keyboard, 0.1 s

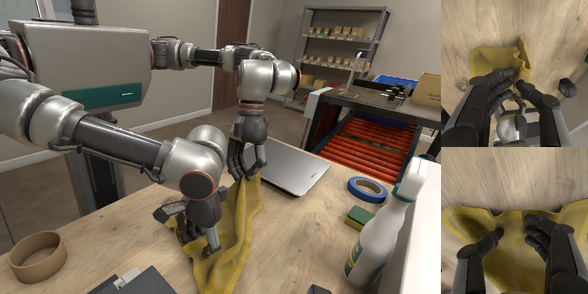R -12 425 348, 0 100 0, -58 0 82, 36, tips 0 -28 144, 23 27 146, 0 26 146, -23 26 146. L 89 321 477, 2 97 -25, 75 -18 -63, 5, tips 0 11 145, 23 -9 146, 0 -12 148, -23 -9 146. Camera 445, 4 46 89, 100 -8 0

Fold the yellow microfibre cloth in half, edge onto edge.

R> d1 s1 z18 thumb 0 -1 0 ring 0 1 0 L> x5
